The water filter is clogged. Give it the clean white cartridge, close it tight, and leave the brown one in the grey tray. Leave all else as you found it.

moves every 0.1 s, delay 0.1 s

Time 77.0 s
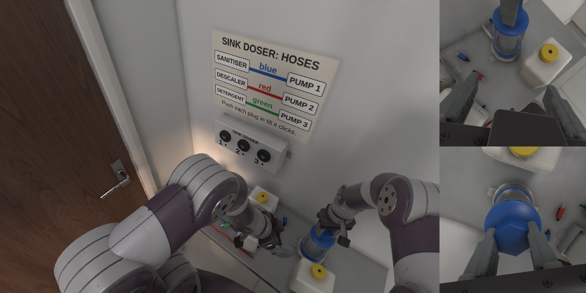C545 R592690331501600499403501525041e578576293 L552677322564576506511500401092e494570299

R501500500501547500500
R501500500501548500500
R501500500501548500500
R501500500502548500500
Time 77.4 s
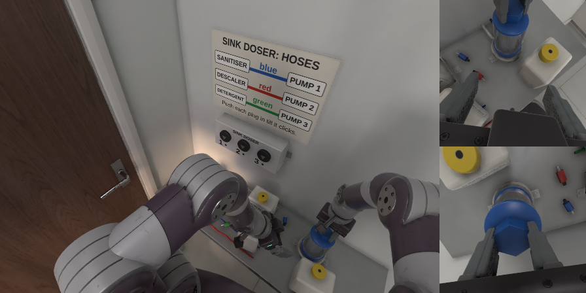C545 R592690331500600498445501583041e578576293 L552677322564576506511500401092e494570299

R501500500502548500500
R501500500502547500500
R501500500501542500500
R501500500501537500500
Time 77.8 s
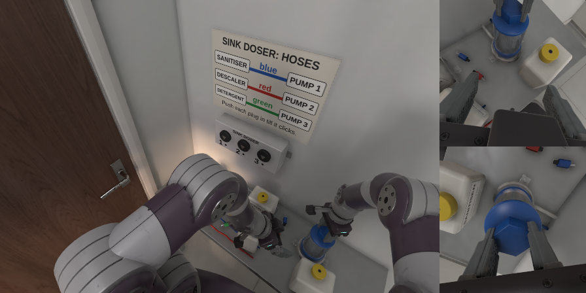C545 R592690331500600498513502599041e578576293 L552677322564576506511500401092e494570299

R501500500502530500500
R501500499501523500500
R501500499501518500500
R501500499501514500500
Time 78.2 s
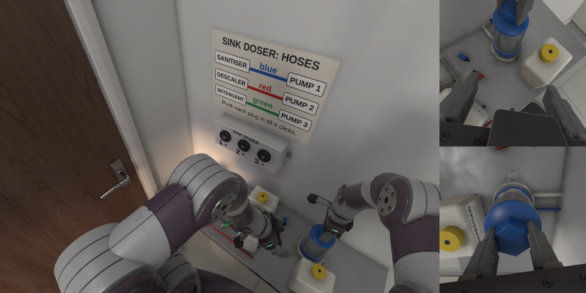C545 R592690331499600498553502585041e578576293 L552677322564576506511499401092e494570299

R501500499501508499500
hold
hold
R501500499501510499500
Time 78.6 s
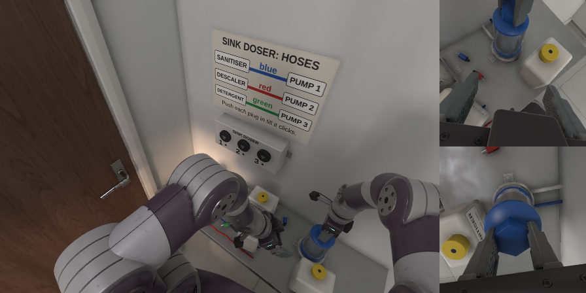C545 R592690331499600498561502579041e578576293 L552677322564576506511500401092e494570299

R501500499501518499500
R501500499501514499500
hold
hold
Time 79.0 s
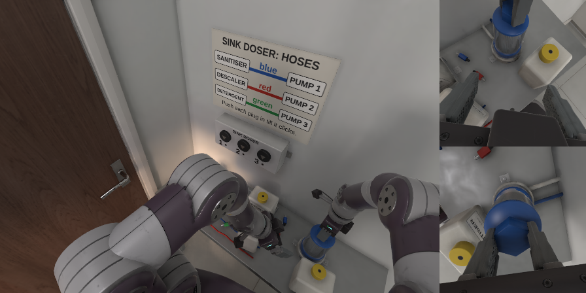C545 R592690331499600498573502568041e578576293 L552677322564576506511500401092e494570299

R501500499501510499500
R501500499501519499500
R501500499501514499500
R500500499501509500490
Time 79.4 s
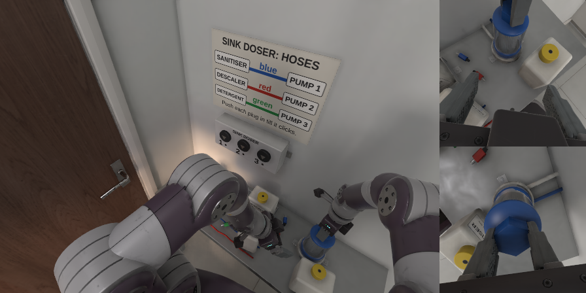C545 R592690331500600499581501558042e578576293 L552677322564576506511500401092e494570299

R500500500500506500490
R500500500500505500490
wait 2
R500500500500505500528
hold
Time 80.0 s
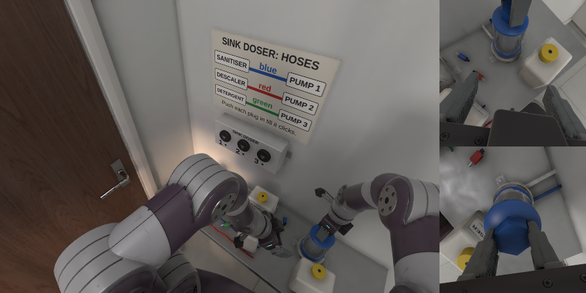C545 R592690331500600499582501557042e578576293 L552677322564576506511500401092e494570299

hold
hold
R499492498501501500508
R499480498
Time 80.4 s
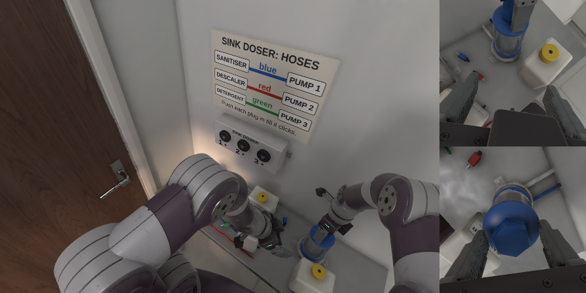C545 R592690331499600499584501554078e578575292 L552677322564577506511499401092e493570298

R498471495503501499509
R496467491507501497500
R495471486512500495500
R494480483515499495500
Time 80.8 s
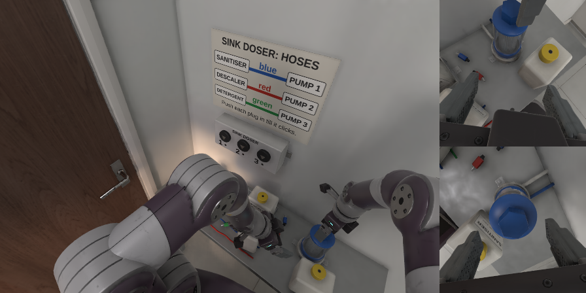C545 R591678329503600508585493553087e574563282 L552677322564577506510499401092e494570298

R493486482515500495504
R493488482515500494500
R494489482515500494500
R493489482516500494500
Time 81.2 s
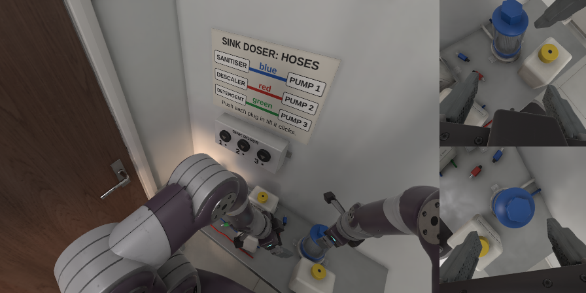C545 R589672322512594532583473549091e570555271 L552677322564576506510499401092e494570299

R493490484514500495503e491496476
R495492488510500497500e494497485
R497495493506500498500
R499498497
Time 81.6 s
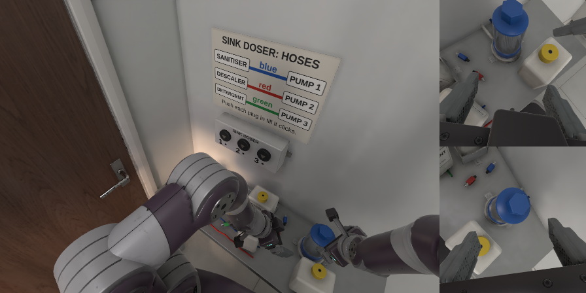C544 R586667316518585549581459543094e567553264 L552676323564576506511500401092e494569299

hold
hold
hold
hold
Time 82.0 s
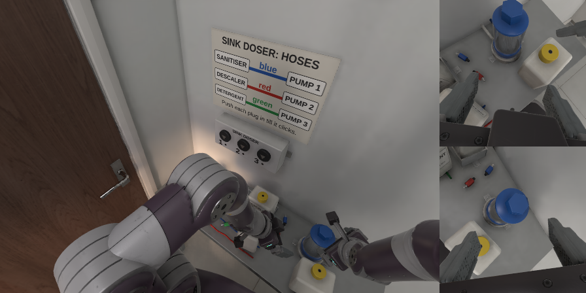C545 R586667315518585549580458542094e567553263 L552677322564577506511500401092e494570299

hold
hold
hold
hold
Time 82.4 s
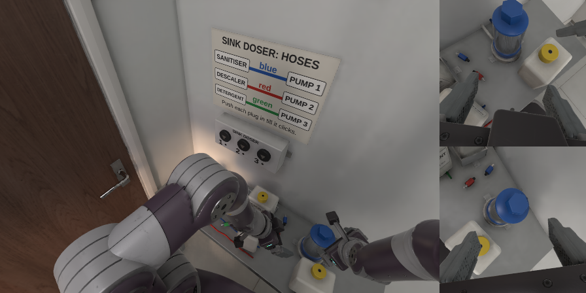C545 R586667315518585549580458542094e567553263 L552677322564577506511500401092e494570299

hold
hold
hold
hold
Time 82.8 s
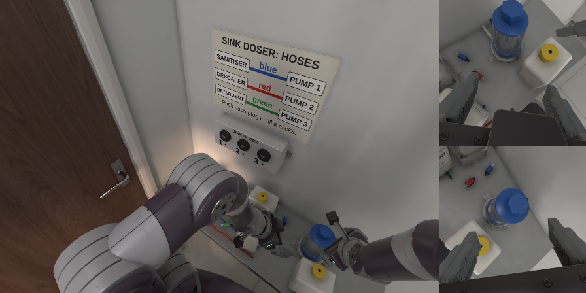C545 R586667315518585549580458542094e567553263 L552677322564577506511500401092e494570299

done
